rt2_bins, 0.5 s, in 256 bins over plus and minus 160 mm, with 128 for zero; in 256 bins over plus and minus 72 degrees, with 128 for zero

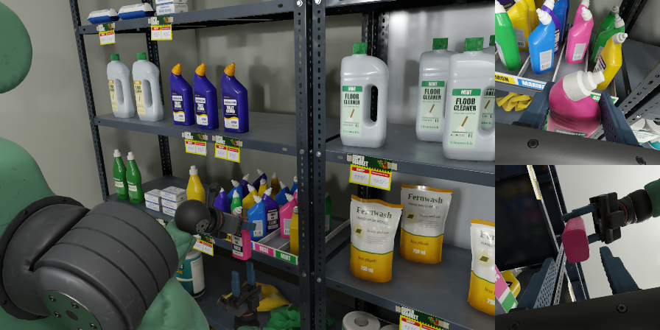R 703 -101 -1, 0 0 100, -97 26 0, 55. L 717 -106 144, 87 -23 -44, -26 -97 0, 54. Base. Camera -236 -583 642, 86 41 -29, 41 -91 -6

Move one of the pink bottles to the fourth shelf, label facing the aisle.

0 128 128 128 128 128 128 127 134 124 208 128 128 128 151 128 128 128
